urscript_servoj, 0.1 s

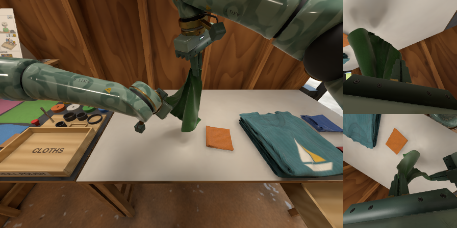R joints 124 8 -86 64 147 -144 69, 580 -85 1160, 19 -23 -95, -63 72 -30, 2. L joints 119 25 -107 117 67 -84 88, 574 36 1039, 81 -16 -57, 46 76 45, 2. Torso joints 268. Base. Head 0 40. Camera 181 0 1312, 76 0 -65, 0 -100 0
servoj([2.1567, 0.1457, -1.5034, 1.1142, 2.5646, -2.5097, 1.2040]) # right
rq_move(250) # right
servoj([2.0728, 0.4299, -1.8756, 2.0445, 1.1633, -1.4707, 1.5337]) # left
rq_move(251) # left
set_torso([0.268])
set_base([0.000, 0.000, 0.0000])
set_head([-0.0007, 0.7007])

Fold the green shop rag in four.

servoj([2.1272, 0.1727, -1.4517, 1.1904, 2.5220, -2.5048, 1.1467]) # right
rq_move(249) # right
servoj([2.1349, 0.4786, -1.8719, 2.0416, 1.2898, -1.3982, 1.3062]) # left
rq_move(254) # left
